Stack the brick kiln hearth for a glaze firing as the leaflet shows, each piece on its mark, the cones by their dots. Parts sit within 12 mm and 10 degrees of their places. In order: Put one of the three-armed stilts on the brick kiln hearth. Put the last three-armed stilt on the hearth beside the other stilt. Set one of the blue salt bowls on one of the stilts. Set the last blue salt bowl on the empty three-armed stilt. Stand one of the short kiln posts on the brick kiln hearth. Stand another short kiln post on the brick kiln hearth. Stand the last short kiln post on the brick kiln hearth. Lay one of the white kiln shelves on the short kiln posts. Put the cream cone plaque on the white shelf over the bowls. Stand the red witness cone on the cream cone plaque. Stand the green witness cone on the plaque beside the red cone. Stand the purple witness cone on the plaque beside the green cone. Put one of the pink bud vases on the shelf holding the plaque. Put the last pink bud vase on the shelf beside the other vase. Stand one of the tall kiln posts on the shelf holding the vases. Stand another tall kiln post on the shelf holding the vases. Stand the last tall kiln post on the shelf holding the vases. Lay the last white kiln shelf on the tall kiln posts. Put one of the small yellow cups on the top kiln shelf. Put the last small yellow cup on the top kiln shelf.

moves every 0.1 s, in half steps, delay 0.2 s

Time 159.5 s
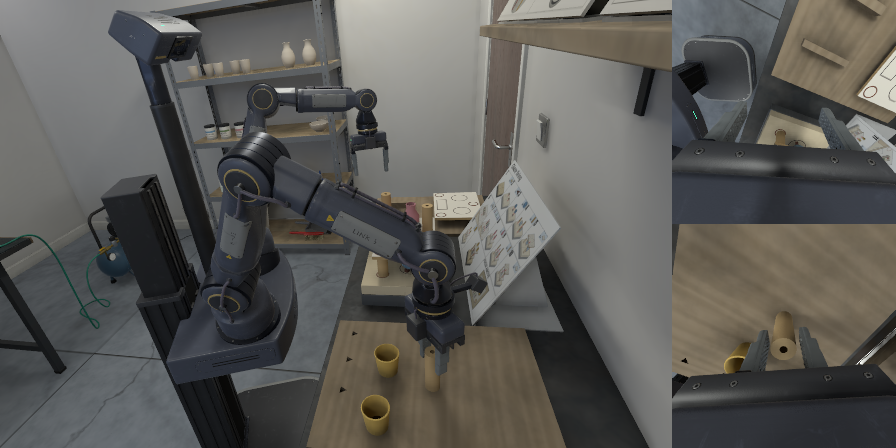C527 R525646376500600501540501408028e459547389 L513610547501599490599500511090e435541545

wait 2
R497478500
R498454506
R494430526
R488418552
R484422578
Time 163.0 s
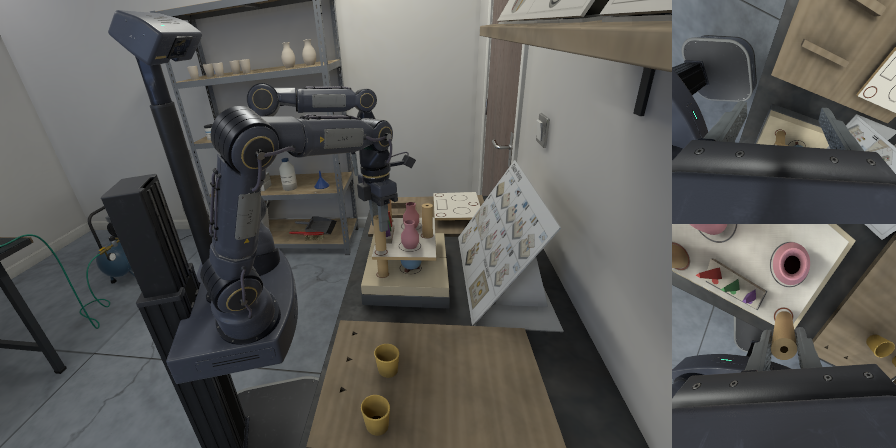C527 R510616457500600500540500408028e453539407 L513610548501599490599500511090e435541545

R498502499
hold
hold
hold
hold
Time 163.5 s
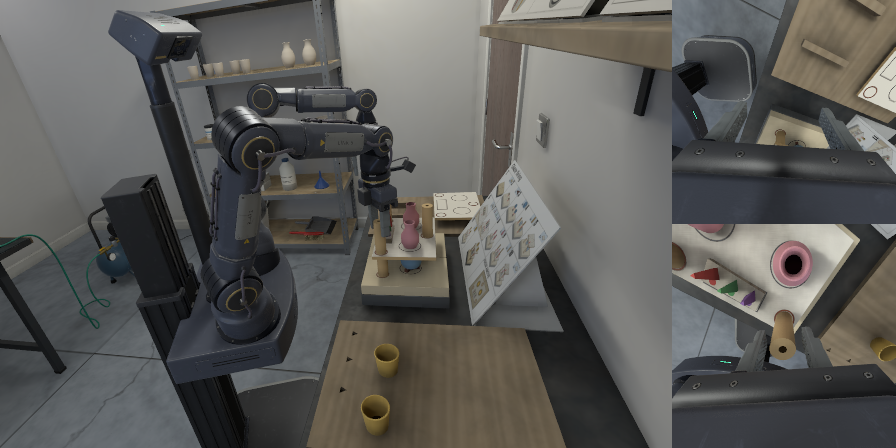C527 R510617458500600501540501408043e453539407 L513610548501599490599500511090e435541545

hold
R498478499 L503514500
R499454502 L509534502500502500500
R504426508498490499500 L515558504
R508416515500478497500 L522576505500502500500
R518438528501462498500 L526592506500504500500
R525470539503450497500 L528596507
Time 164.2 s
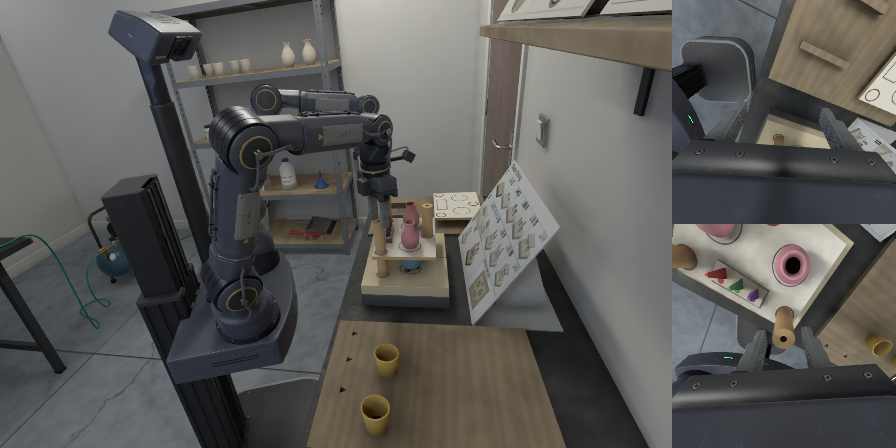C527 R511606459501600501544501410043e452539407 L516618548501599489600501510090e440544545

R528494544503444497500 L526590506501504498500
R528498544503442497540 L523582504
R527500543503440497540 L517562504500502497500
R527502543504442495540 L512540502
R527502546504442495540 L504520501
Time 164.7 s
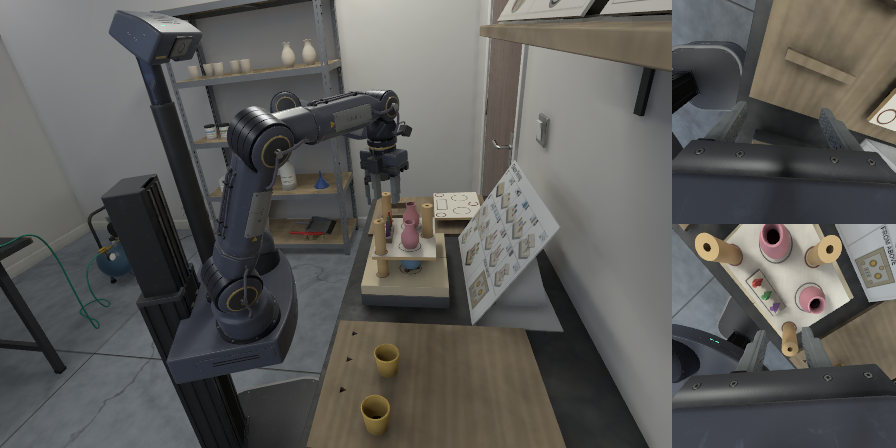C527 R518600469502600504580501440043e461542414 L523642550500599490600501507090e453551547

R525500545505442497540
R525500542506444499531
R523500538504450498500
R518500531504460498500
R512500520503472500500
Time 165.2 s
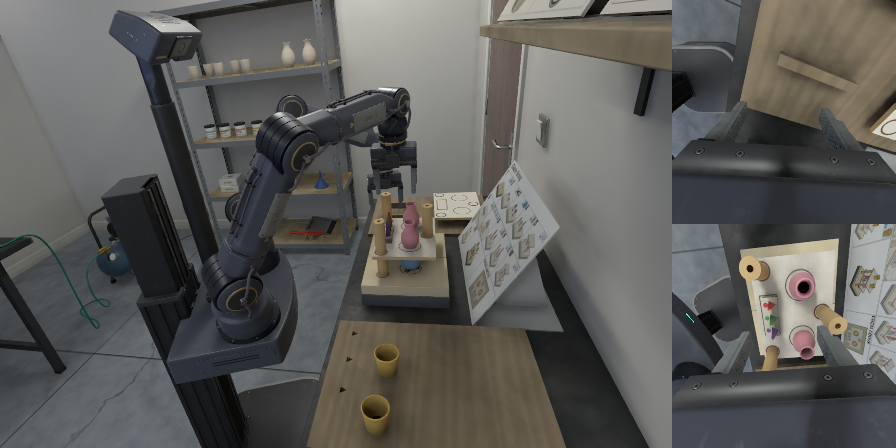C527 R526601481500600508599501488090e471548421 L524646550501599489600500507090e454552547

R504500508501486498500
R499500502
hold
hold
R498498499
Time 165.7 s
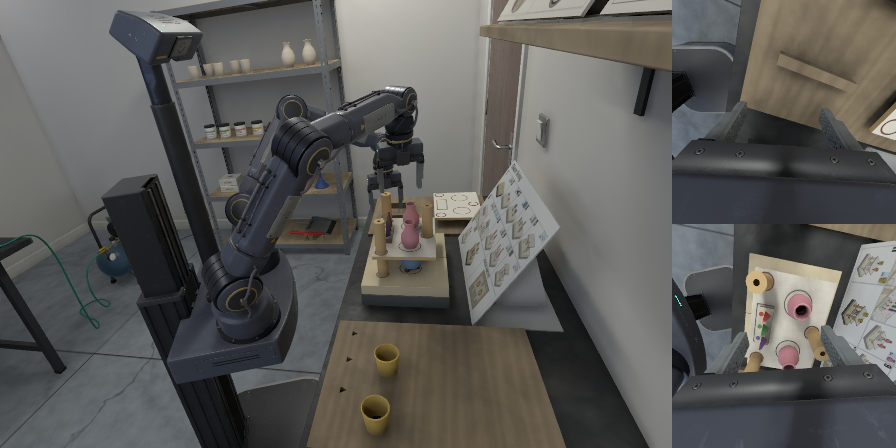C527 R528601485500600510600500506090e473549423 L524646550501599489600500507090e454552547

hold
L500498497
L498498496
L498498496
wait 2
B500502499
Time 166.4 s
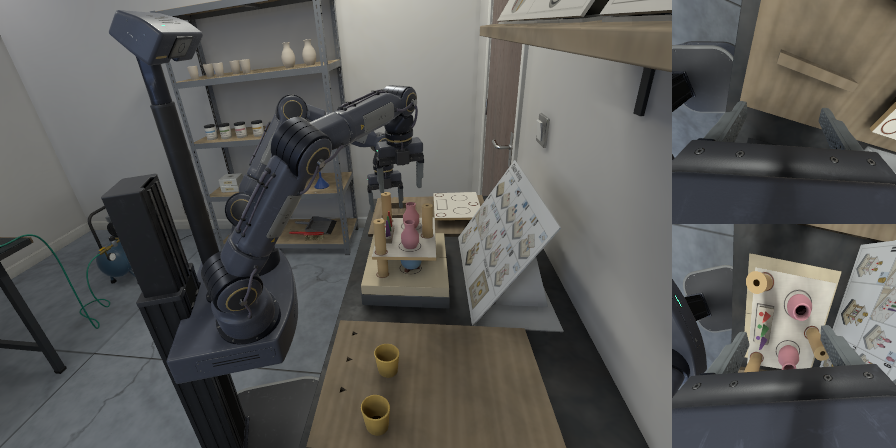C527 R528601485500600510600500506090e473549423 L524646550501599489600500507090e454552547

B502508496
B506518492
B509529487
B512539483
B514548479
B517553476
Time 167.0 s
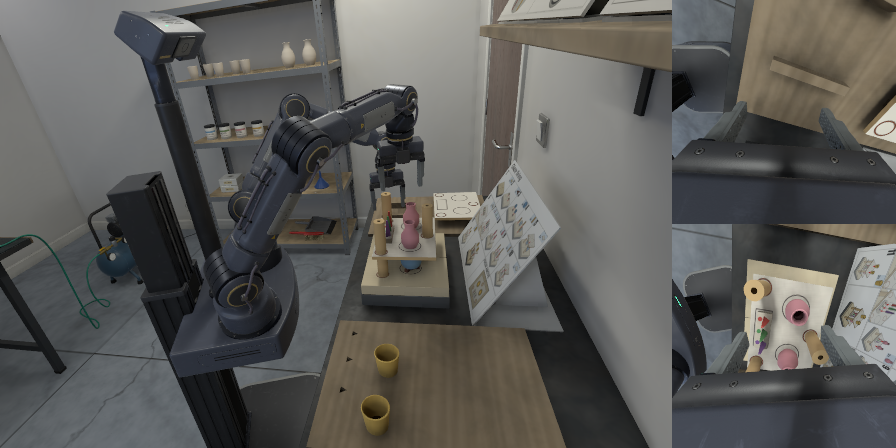C527 R530601490500599510600500503090e474549432 L528646555501599490600500504090e459552557

B519559473
B521564471
B521567470
B521566471
B520565471
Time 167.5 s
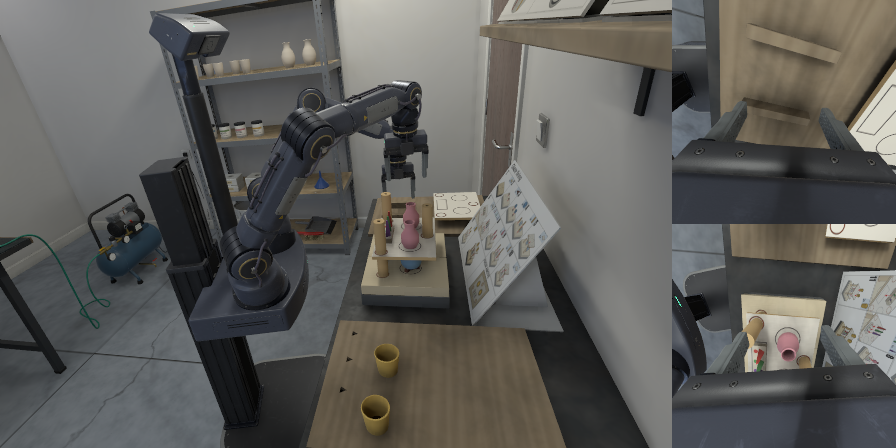C527 R537601509501600510600500493090e476549458 L541646574500599489600500494090e473552583

B519562472
B518557474
B517552476
B514544480
B510535485
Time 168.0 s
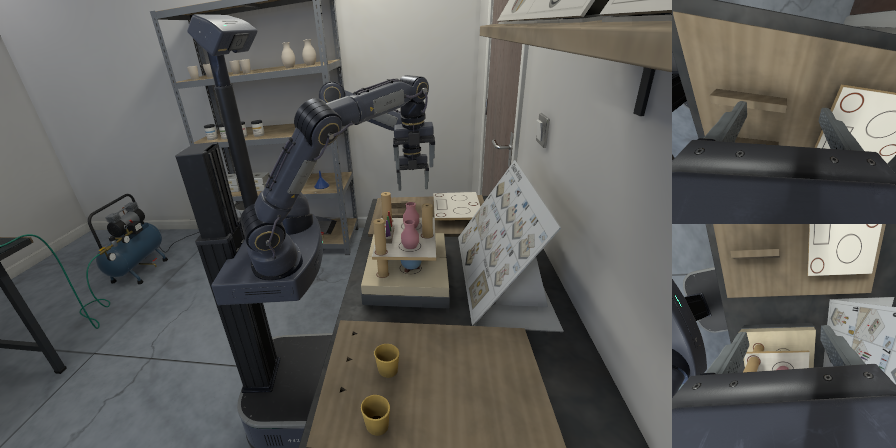C527 R546601527502600510599500484090e479549478 L556646592499599489599500485090e487552604

B507525489
B504515493
hold
hold
hold
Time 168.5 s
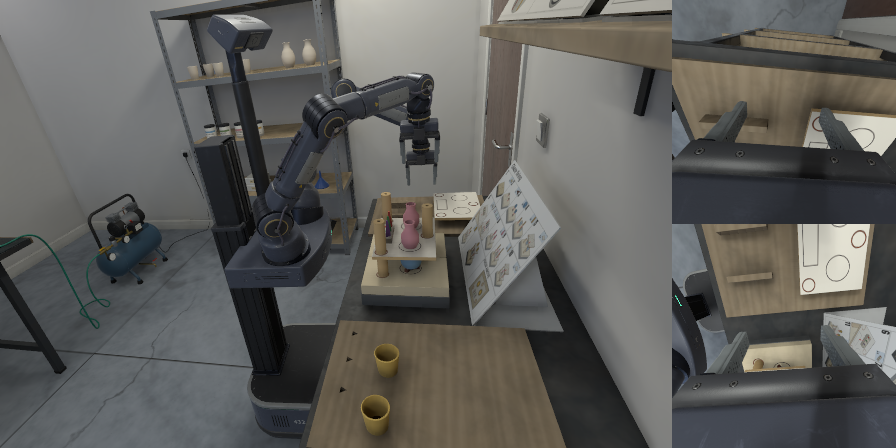C527 R552601537502600509598500479090e482549491 L565646601498599489598500480090e496552616

hold
hold
hold
hold
R515512494 L508498496
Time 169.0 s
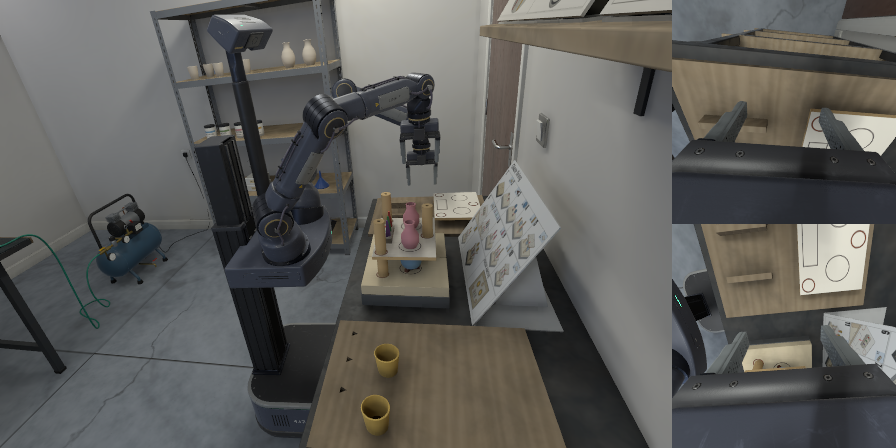C527 R552601537502600509598500479090e483549492 L565646601498599489598500480090e497552616

R536526491 L519498495
R561546486 L536500494
R575558485 L547498490
R581570484 L559498489
R578576485501498498500 L564498489
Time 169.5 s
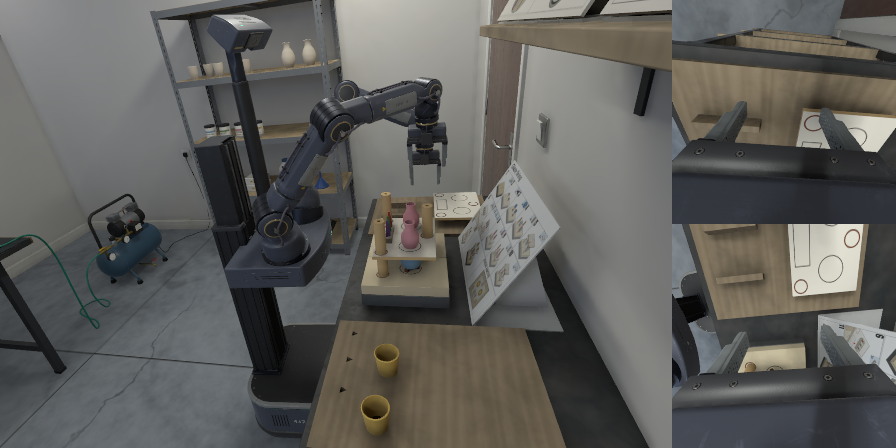C527 R561608535502600510598500479090e492556494 L571646600498599489598500480090e502556615

R568586487 L567500488
R558594486 L567498486
R542598491 L560498488
R528596492 L550498490
R511578496 L536498494
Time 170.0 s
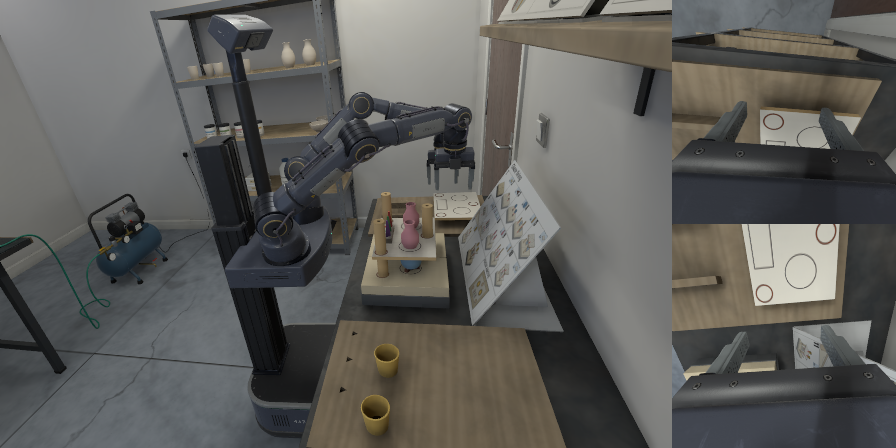C527 R578628532502599510598500480090e503570498 L586646597498599490598500480090e512566611

R503556497 L525498495
R498528499
L501498498
hold
hold
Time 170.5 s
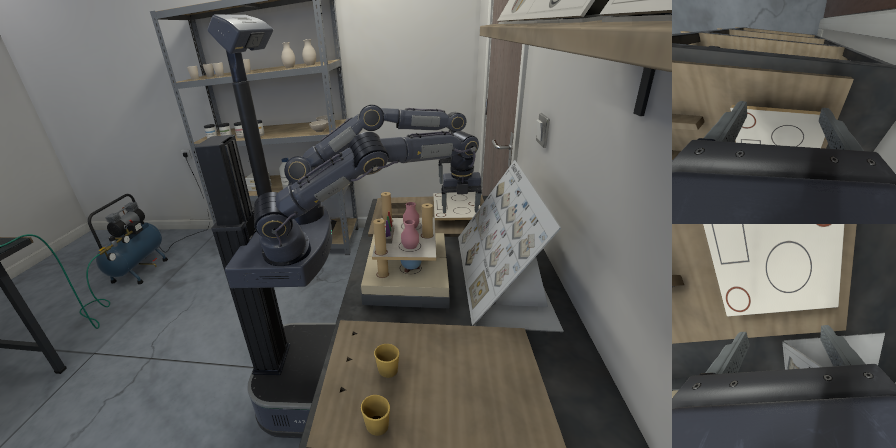C527 R583646531502599510598500480090e508577497 L596646595498599489598500480090e519576607

hold
hold
R499514502 L495516496502500501500
R497532503 L494534495
R497546503 L494546495
R497548503502500501500 L495546496
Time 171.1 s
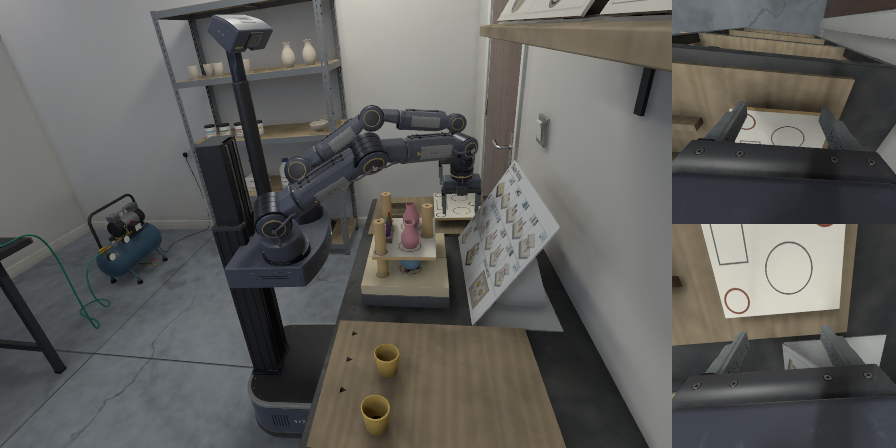C527 R583648531502599510598500480090e508578497 L596648595497599490598500480090e519577607

R499544507 L495542491
R500534513 L494534485
R500520516 L493520481
R501504514 L493504484
R501498514 L494498485
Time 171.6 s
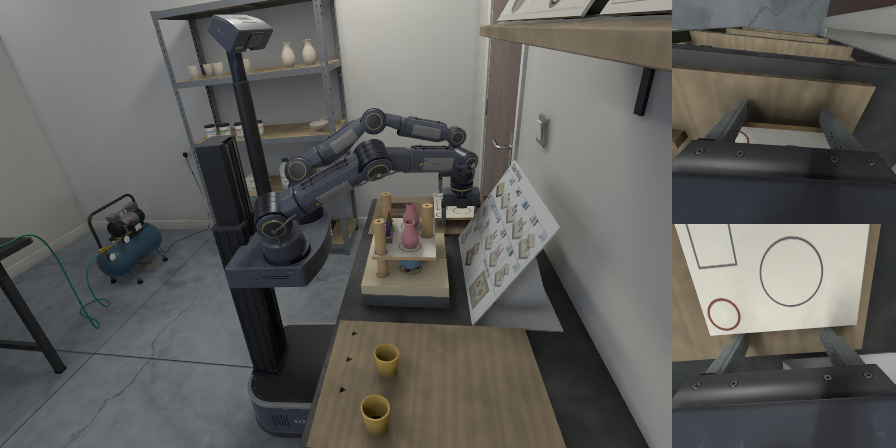C527 R583659534502599511598501480090e511583499 L595660592497599490598501480090e521579606

R502498517 L494498482
L495498481
R500498518
hold
hold
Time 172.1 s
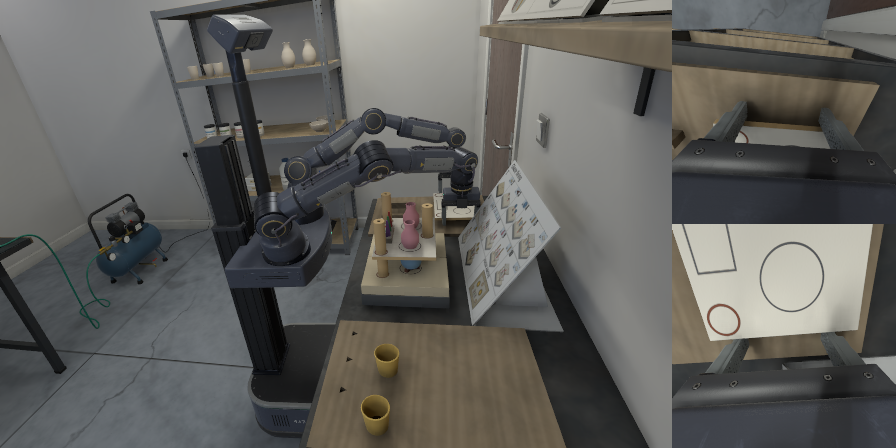C527 R583659534501600509598501480090e511584500 L595660592498600492598501480090e521579606

R500488518 L494488479
R500476518 L494474479
R499452517 L494452479
R496430517 L492432478
R496410515 L492414475
R494396510 L489398473
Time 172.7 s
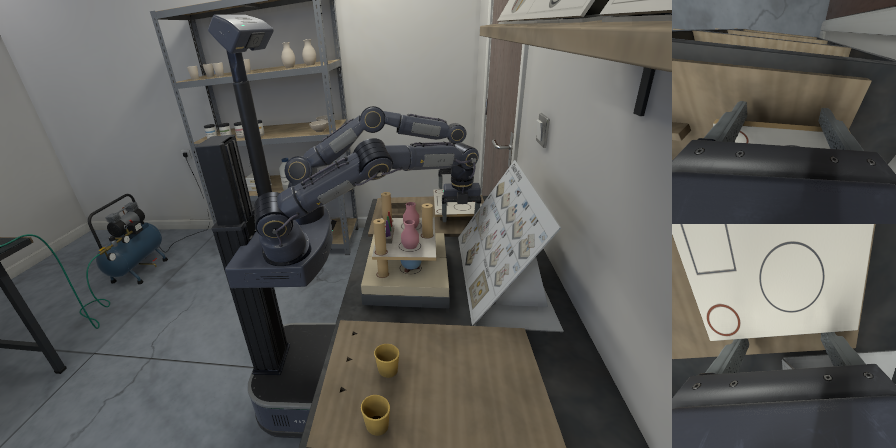C527 R583652534501600508598501480090e510581501 L595652592498600492598500480090e519576605

R491390505 L484394466
R486388498 L481390461
R478392489 L476394451
R471398481 L469398443
R464408468 L460408430
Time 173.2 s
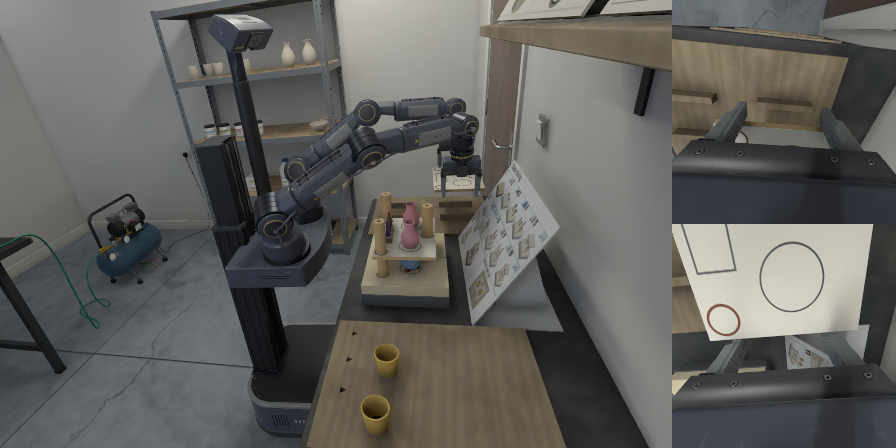C527 R582629531501600508598500480090e506575501 L593629589498600492598500480090e516570604

R455418457 L453418419
R447434445 L445438407
R442452438 L438454399
R440470434 L435470396
R439480433 L435480394e463468466
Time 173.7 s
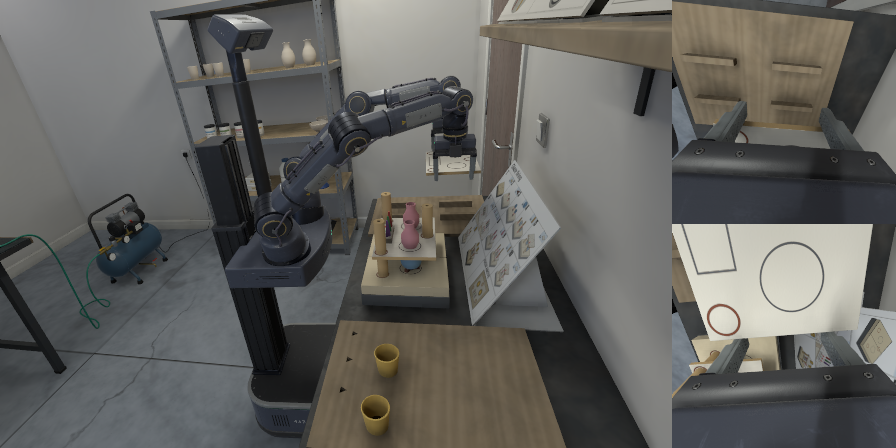C527 R571610516502600508598500480090e496562491 L583611574498600492598501480090e509562598

R439486433 L435486394e464472465
R439488433 L434486395
R437488432 L432488394
R437486432 L432488394
R437486432 L432488394
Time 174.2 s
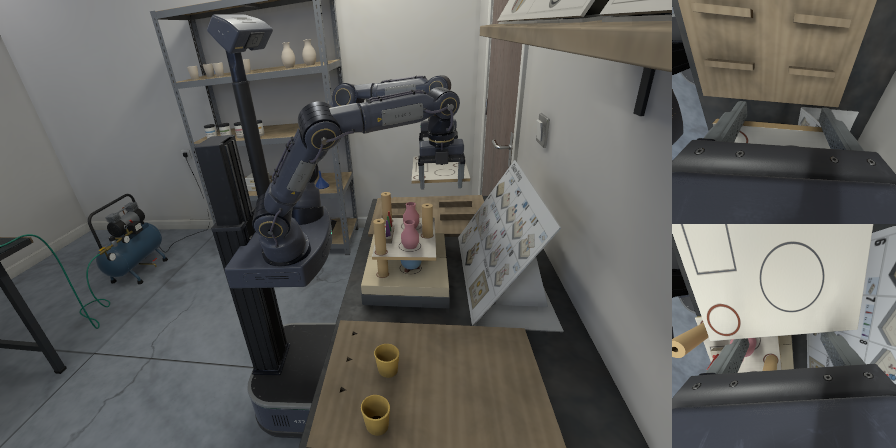C527 R556607493502600509598500480090e479551476 L568607551497600493598501480090e499553591

R439488433 L434488395
R439488436 L435488396493500499500
R440488434 L434488395
R439488436 L434488398
R439490436504500501500 L434488398
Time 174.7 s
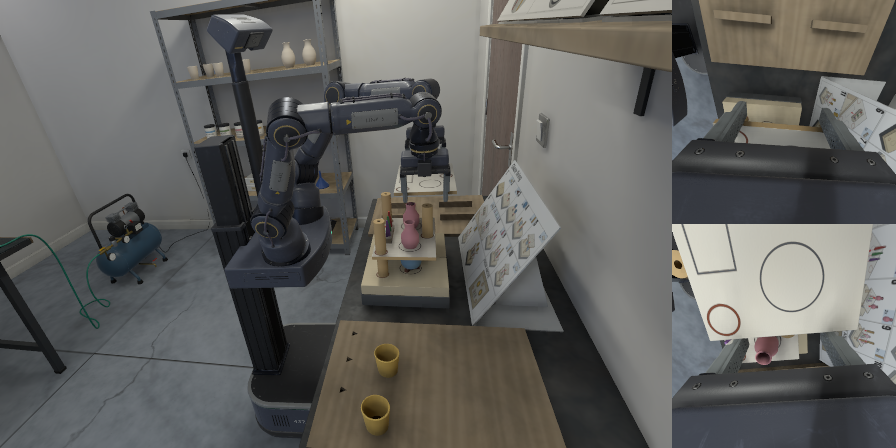C527 R539606468502600508598500479090e459545467 L551606526497600493598501479091e492550581

R444492440 L437490401
R451496449 L444494411
R463500469 L457500430
R476504488 L469504450
R489502507506498499500 L480502468493498499500
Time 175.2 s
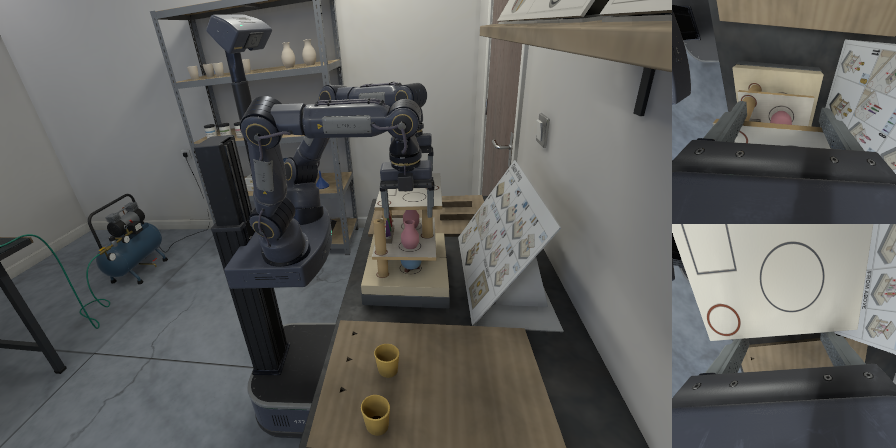C527 R526605450502600508598500478090e450543465 L539605508497600493598501478091e489551572

hold
R500496521
hold
R500498521 L492494485
R496506523 L489504485
R494516523 L483514486
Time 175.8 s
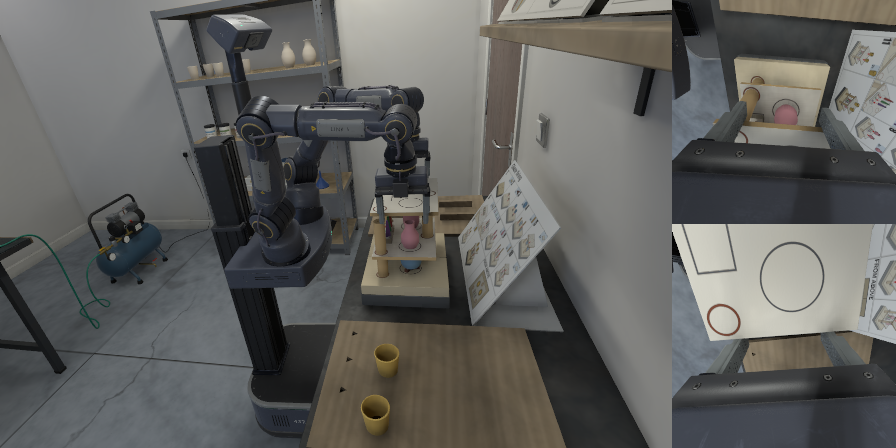C527 R524607447502600508598500478090e448543465 L536607504497600493598501478091e488552569

R495520525 L485518487
R498516524 L489514485
R499510523 L492508485
R500506521 L490504484
R500504521 L490500484
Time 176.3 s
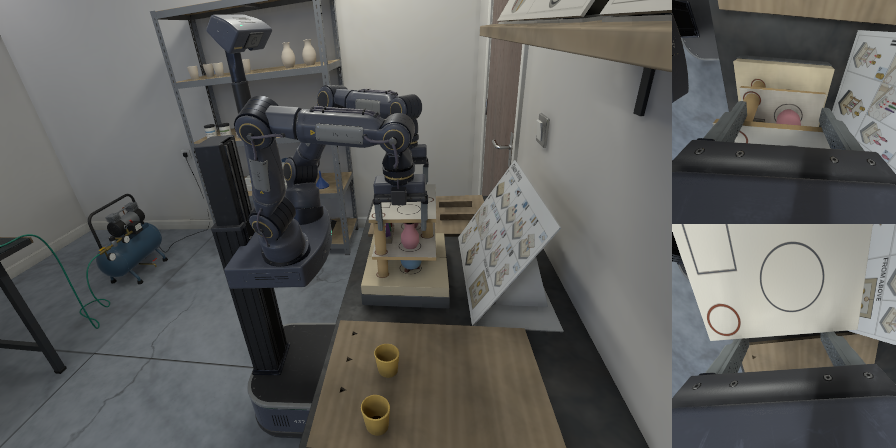C527 R523611447502600508598500478090e447542465 L535612505497600493598501478091e487551570

R500504521 L492500485
R502502520 L495498488
R500502516 L495498491
R500502513 L494498495
R499502507 L496498499
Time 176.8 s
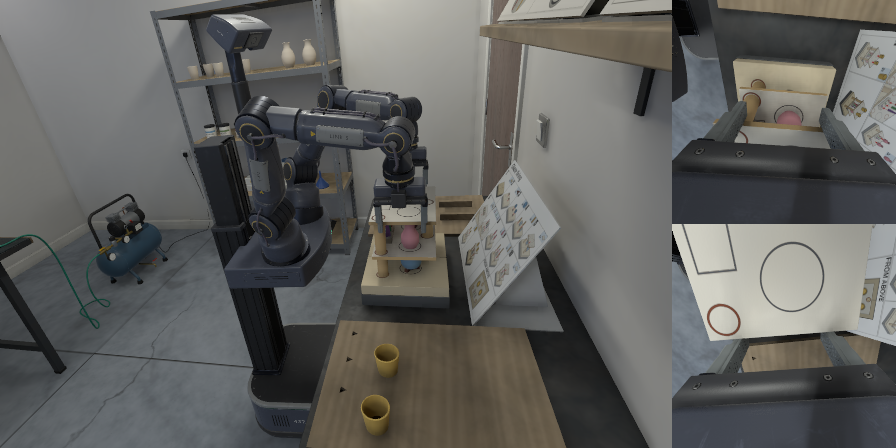C527 R523613447502600509598500478090e447543465 L535613505497600492598502478091e488551571

R497502500 L499498504
R495502496 L499498510e492494504
R493498489 L502498517
R495496488 L502498517
L501496514
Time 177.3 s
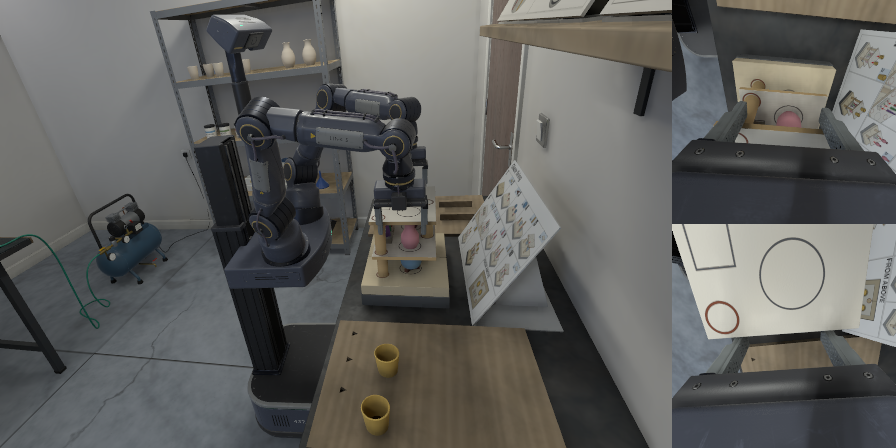C527 R523613446502599511598500479090e447543464 L535613506497599490598501479090e487550572

R498498499 L499498507
hold
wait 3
R496498505 L499498504
R498498506 L498498506
hold
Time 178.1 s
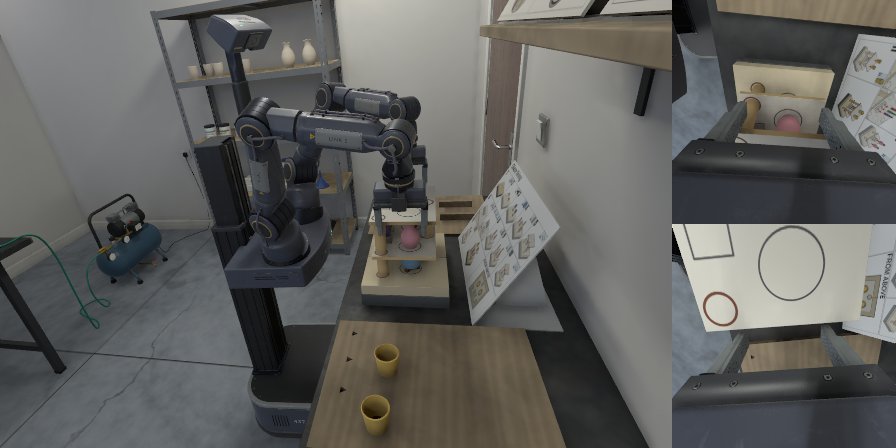C527 R522613444502599511598500479090e448543464 L535613508497599490598500479090e486549573

R499496504
hold
hold
R497482497500504500500 L497480503
R495468488498510499500 L496462507
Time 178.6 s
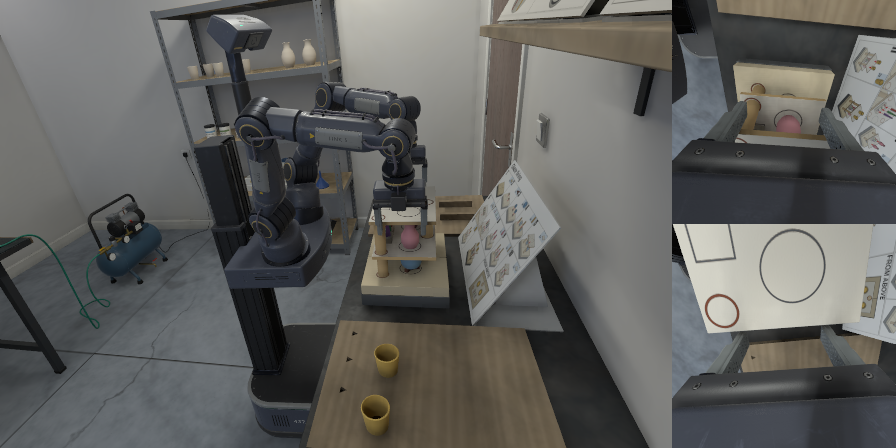C527 R522613445502599511598500479090e447543464 L535613508497599490598500479090e486549574

R487480463497526500500 L483450530
R477506437496542502474 L468454554
R472532422496552502500 L455474579
R471546416496556502500 L447498594
R473554414496558502500 L445512600
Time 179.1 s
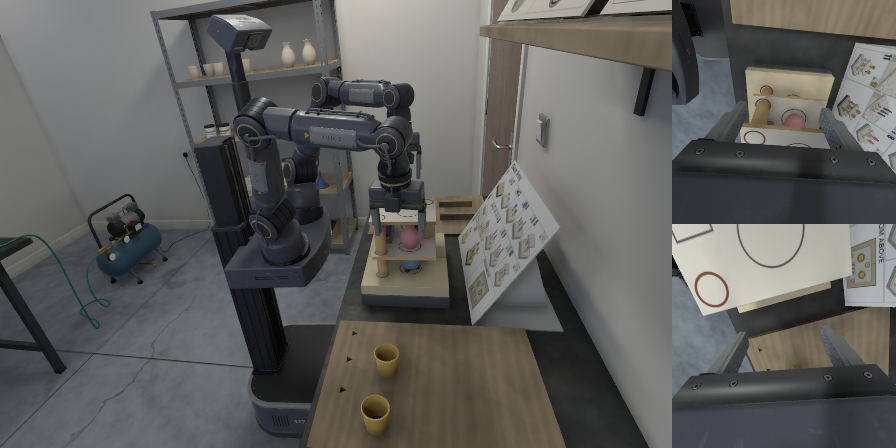C527 R519612433504600508589500454090e447543463 L530604517498599490598500479090e480543583

R473554414495556503500 L446518596
R471556416495556503500 L447518591
R470558415495556503500 L451518587
R470558415496556505500e524530462 L462514567
R471556416497556503500 L474508543
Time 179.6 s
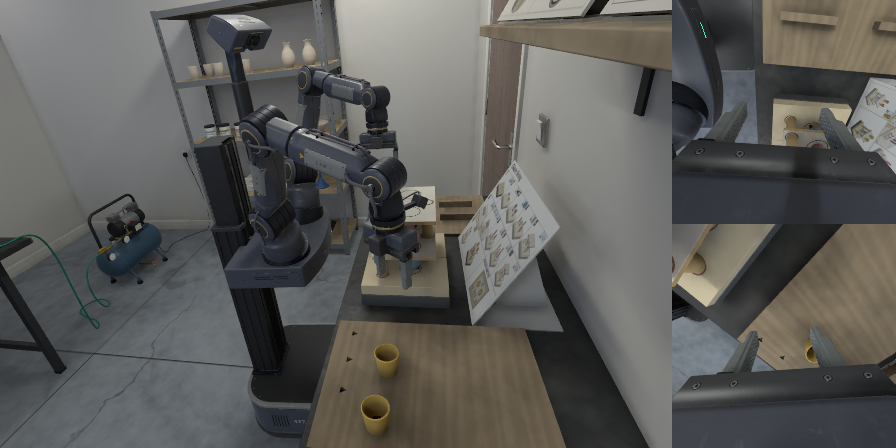C527 R511628410503600502554500416064e452548457 L516608542498599489598500479090e467536606

R473556417497554503500 L486504523
R474550426497550503500
R479538444497538503500
R487524463499526502500
R491510482
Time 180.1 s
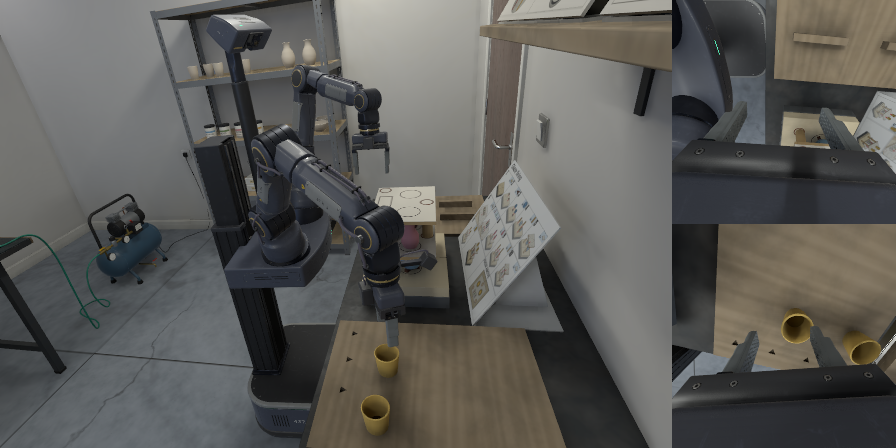C527 R505640391501600500514500401064e457555449 L513610547498599490598500479090e464536611

L497498503
hold
hold
hold
hold
R500512503500502500500
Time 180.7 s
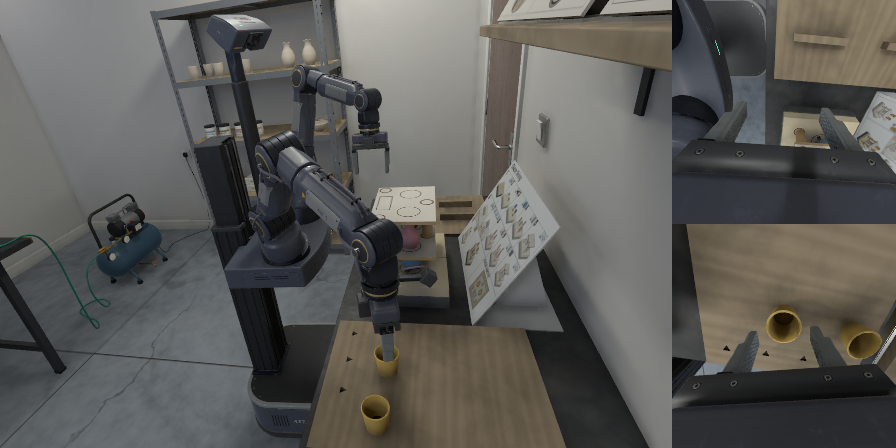C527 R504643387500600500506500400064e459559446 L513610547497599490598500479090e464536611

R502528501
R502538501
R500538503
R499532504
R499518502
R499508502
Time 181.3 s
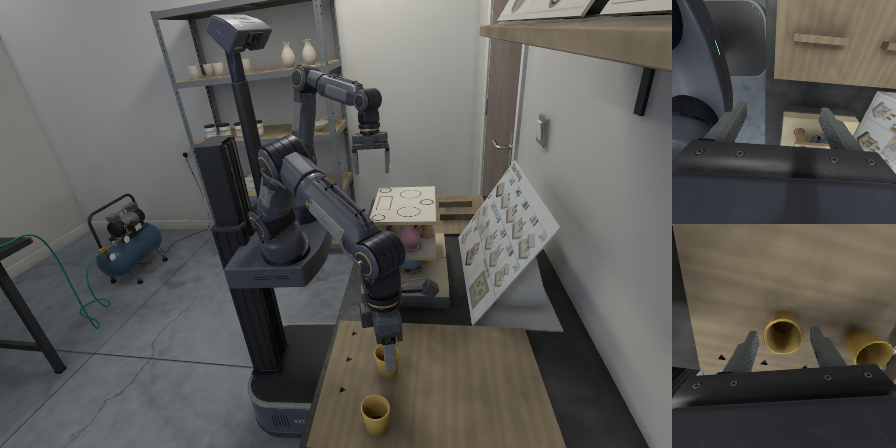C527 R505651387500600500505500400064e461561444 L513610547497599490598500479090e464536611

hold
hold
R499496502499500502475
hold
hold
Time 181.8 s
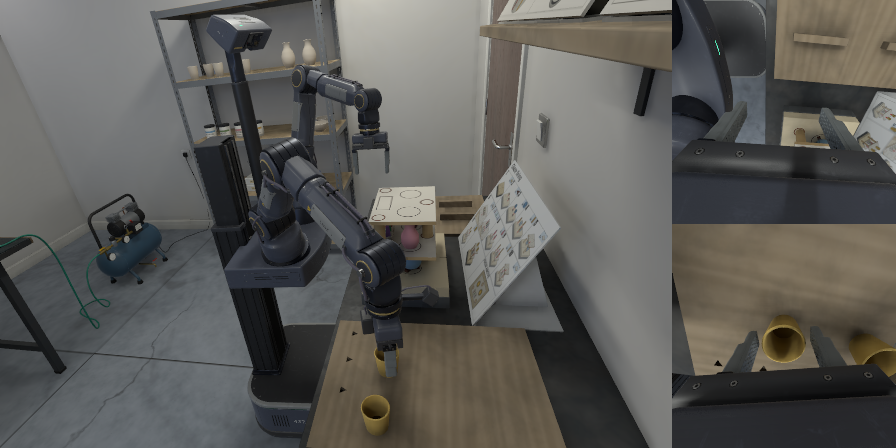C527 R505653387500600500505500400064e461562444 L513610547497599490598500479090e464536611

hold
R497498503
hold
hold
hold
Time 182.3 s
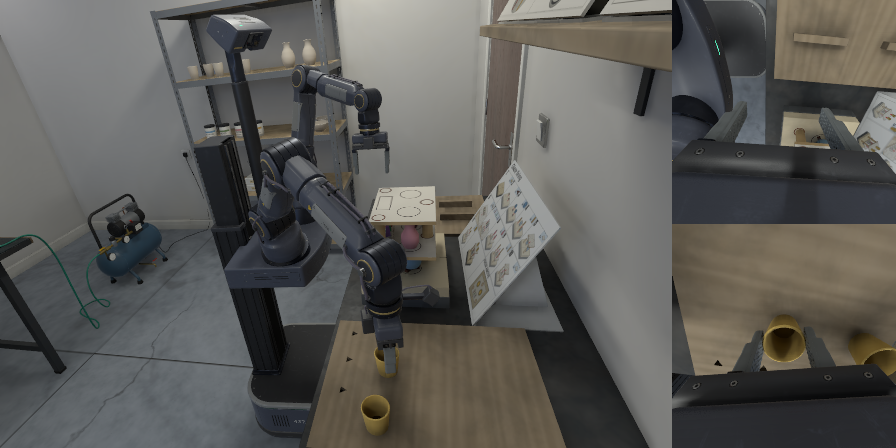C527 R505653387499600500505500400048e462562444 L513610547497599490598500479090e464536611

R499476502
R499450502
R499416504
R499394507
R499382510
R503374515
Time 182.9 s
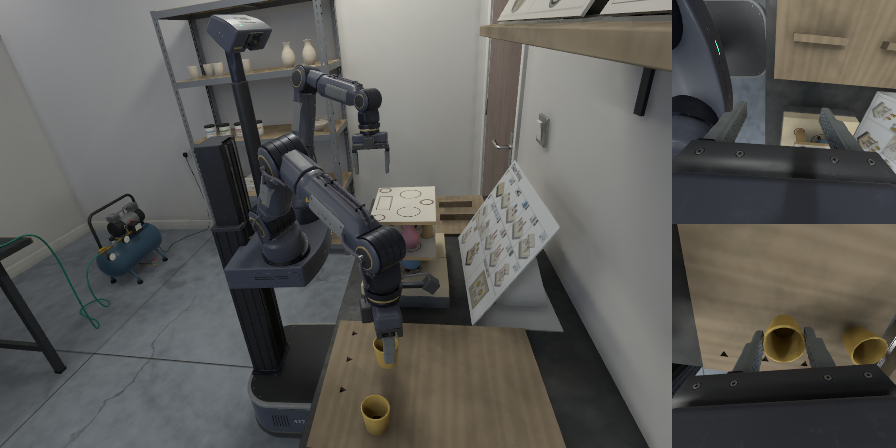C527 R505641387499600500505500400048e459557448 L513610547497599490598500479090e464536611

R504378524
R507378532
R510386547
R516392563
R523420582
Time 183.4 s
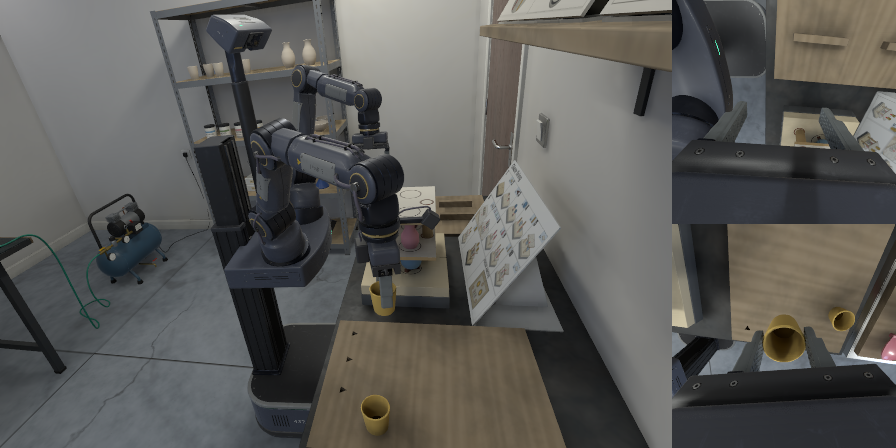C527 R506610393500600499505499400048e456551454 L513610547497599490598500479090e464536611

R529442600
R531472612
R532488621
R534498622501498498500
R533498619
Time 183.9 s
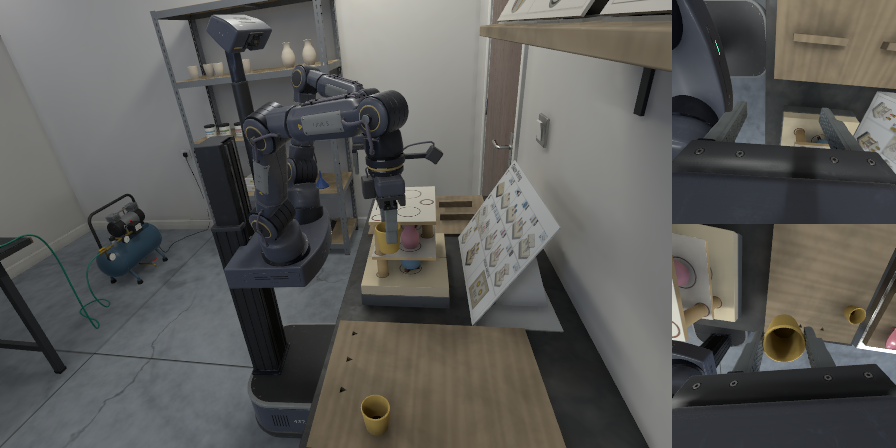C527 R514594417499600499505499400048e450543464 L513610547497599490598500479090e464536611

R535500620
R535500620
R535498620
R534498622
R533500619
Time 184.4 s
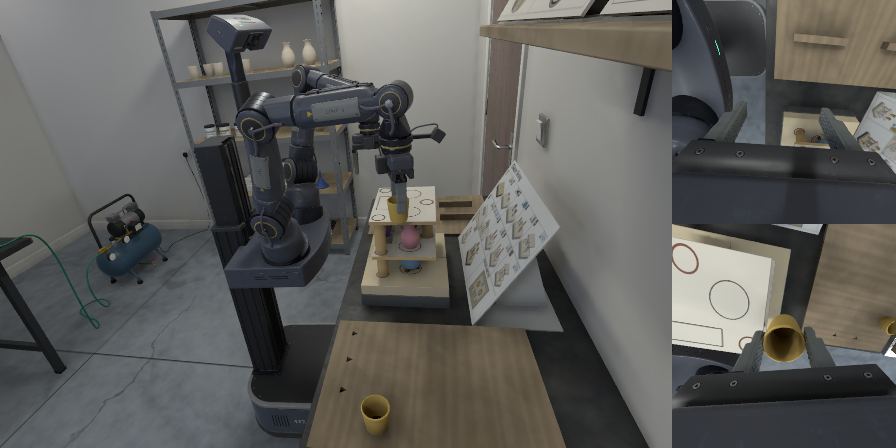C527 R523594448500600499506499400048e448541470 L513610547497599490598500479090e464536611

R533500616
R533498616
R529498608
R523500585
R515500560
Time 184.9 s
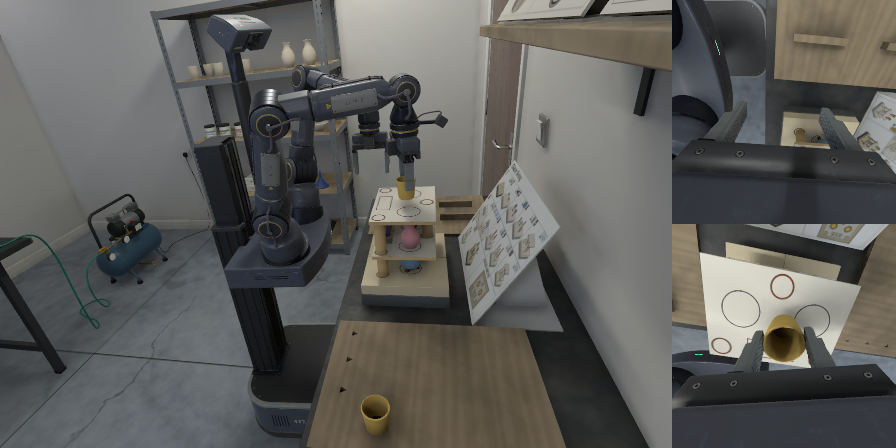C527 R532594478500600499506499400048e455541474 L513610547497599490598500479090e464536611

R506498531
hold
hold
hold
hold
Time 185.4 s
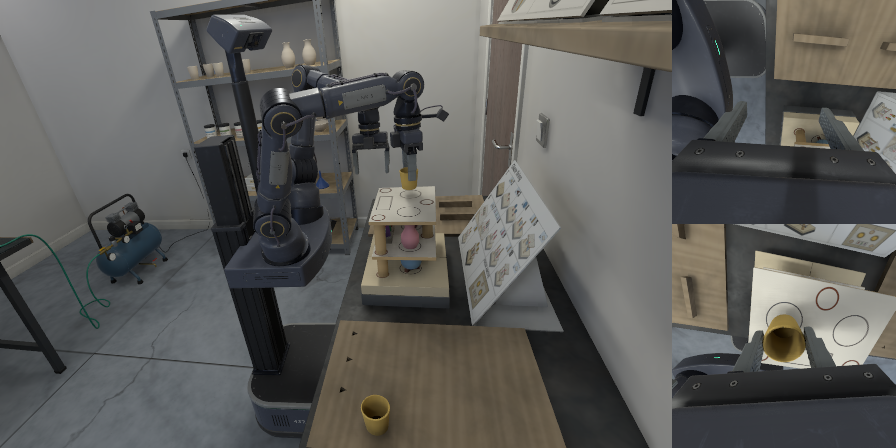C527 R535595489500600500506500400048e458541476 L513610547497599490598500479090e464536611

hold
R498498499
hold
R498500499
hold
hold
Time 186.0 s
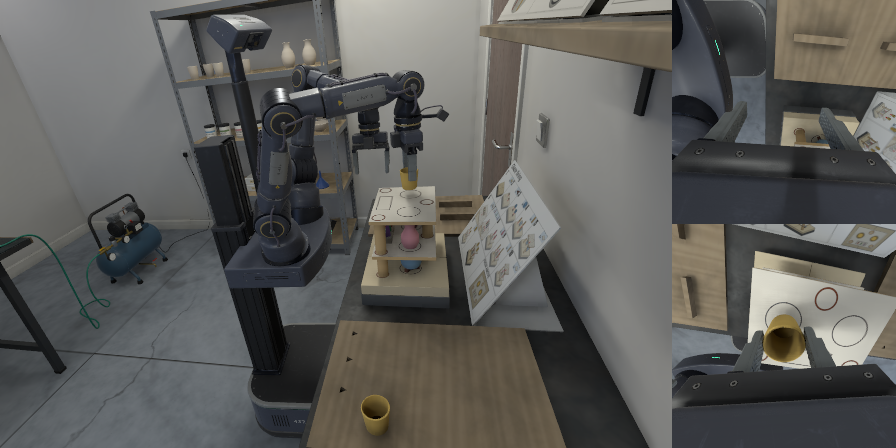C527 R535595489500600500506500400048e458541476 L513610547497599490598500479090e464536611

R499510502
R500522503
R502522501
R502514501500500500516
R499506502
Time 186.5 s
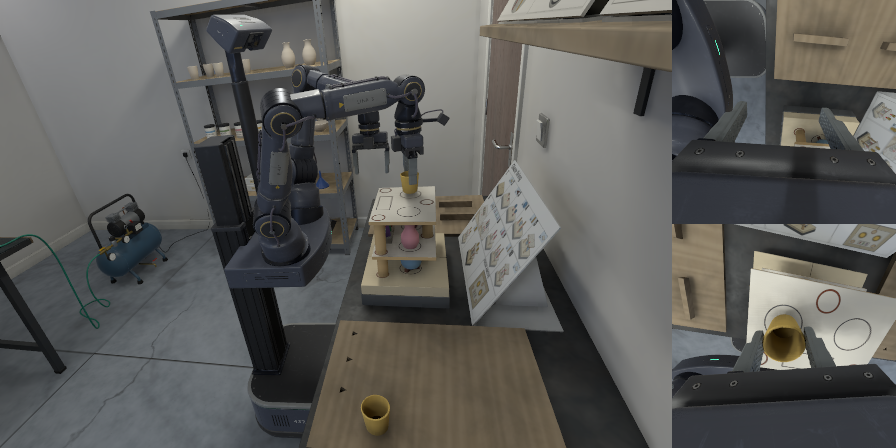C527 R536598489500600500506500400048e458541475 L513610547497599490598500479090e464536611

hold
hold
hold
hold
hold
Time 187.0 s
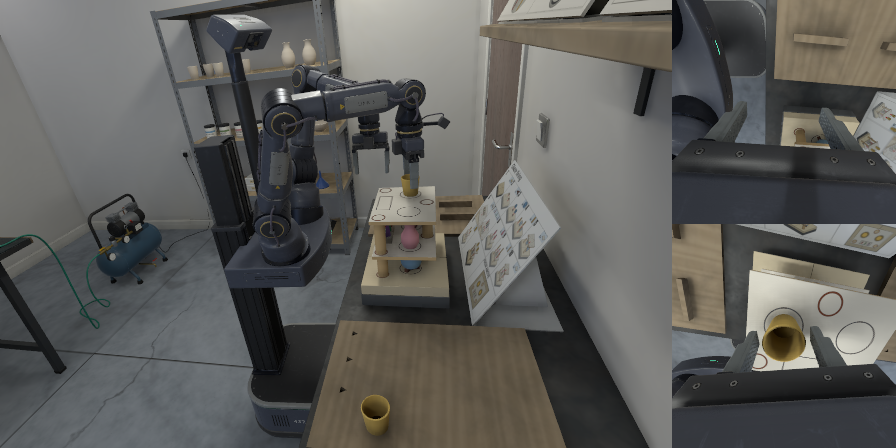C527 R536599489500600500506500400064e459541475 L513610547497599490598500479090e464536611

hold
R497476500
R497450500
R495418496
R493404484500502500500
R482432446500508497500
R471480410499514494500
